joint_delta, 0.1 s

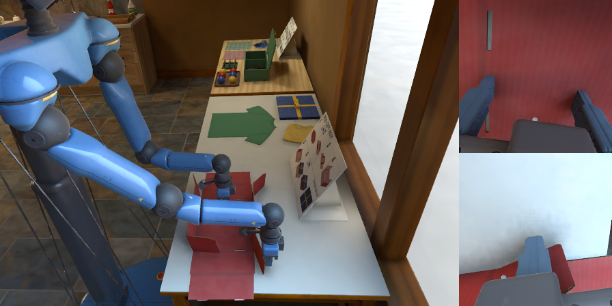R joints -5 38 42 0 -84 3, 626 -169 32, -6 0 -100, 3 -100 0, 0. L joints -14 6 89 0 -95 15, 462 121 15, 0 0 -100, 1 -100 0, 94. Torso joints 718. Base. Camera 593 -882 974, -8 82 -56, 100 5 -6

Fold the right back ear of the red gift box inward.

R508478536503450491500 L496501483497513500501 B500500500
